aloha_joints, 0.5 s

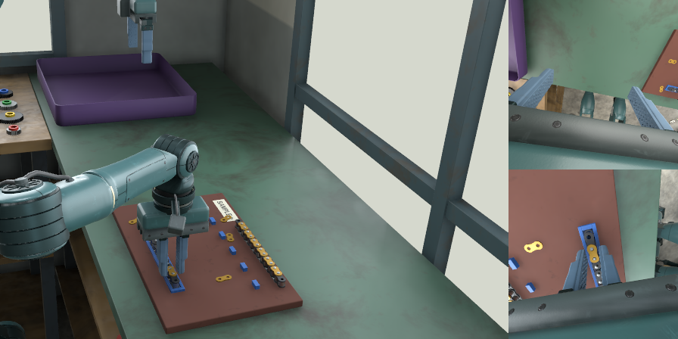R joints 125 62 -123 107 -75 85 -49, 429 -315 42, -1 0 -100, -100 1 1, 19. L joints 140 23 -127 64 -45 100 -150, 507 202 267, 0 0 -100, 0 -100 0, 110. Torso joints 265. Base. Camera 127 -1281 727, 38 82 -44, 92 -39 7
[2.446, 0.398, -2.217, 1.111, -0.780, 1.752, -2.622, 1.00, 2.178, 1.074, -2.139, 1.869, -1.306, 1.478, -0.863, 0.17, 0.265, 0.000, 0.000, 0.000]

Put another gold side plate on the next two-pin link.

[2.446, 0.398, -2.217, 1.111, -0.780, 1.752, -2.623, 1.00, 2.192, 1.059, -2.127, 1.831, -1.284, 1.503, -0.756, 0.17, 0.265, 0.000, 0.000, 0.000]
